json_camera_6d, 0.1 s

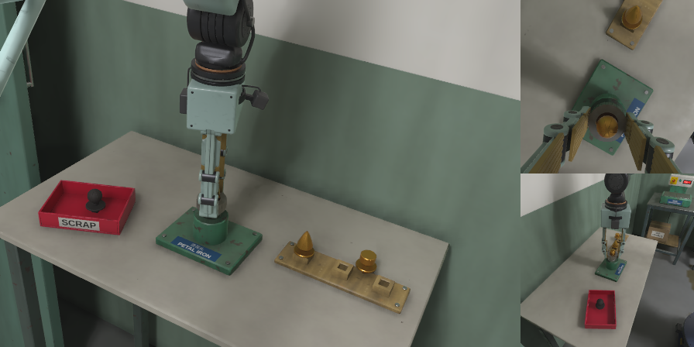R -90 41 1059, -9 85 53, -9 52 -85, 56. Camera 713, 8 -85 -53
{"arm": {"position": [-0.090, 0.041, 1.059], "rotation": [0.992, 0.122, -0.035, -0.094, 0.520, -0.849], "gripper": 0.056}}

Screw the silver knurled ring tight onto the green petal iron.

{"arm": {"position": [-0.090, 0.041, 1.059], "rotation": [0.989, 0.136, -0.057, -0.120, 0.517, -0.848], "gripper": 0.016}}
